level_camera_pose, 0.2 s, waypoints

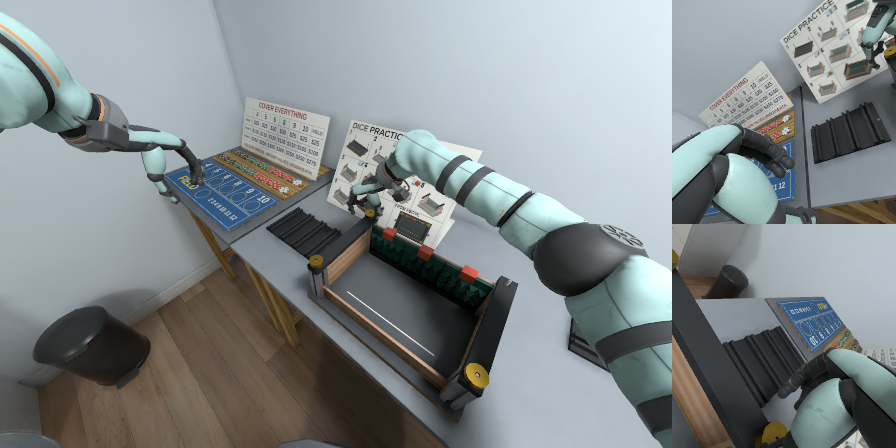R 55 370 450, 0 100 1, -90 0 44, 35, tips 9 3 104, 13 64 106, 5 36 62. L -256 195 317, 0 100 0, -20 0 -98, 40, tips 13 -13 105, 20 -65 106, 6 -66 106. Base. Camera 518, -2 67 74, 100 3 0
R514592362500600501410500544035t500500500i500500500m500500500 L436549329500600500480500402040t500500500i500500500m500500500 B500500500

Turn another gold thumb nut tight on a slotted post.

R511593364500600500410500544020t509509500 L436549329500600500480500402041
